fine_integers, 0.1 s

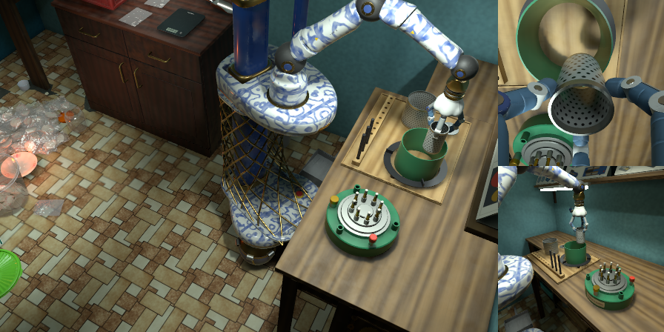R 553 227 242, 1 1 -100, 99 -16 1, 55, tips 0 -35 146, 30 17 146, -31 18 146. Base. Camera 1014 -939 1340, -51 40 -76, 62 78 0
55333,22720,24231,-23869,-20351,-256,5466,0,-3482,14642,3022,1741,14612,-3149,1806,14633,0,0,0

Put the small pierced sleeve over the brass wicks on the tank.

55779,16367,24331,-23904,-20354,-149,3987,0,-2187,14285,1386,833,14079,-1443,799,14073,3,-2,0
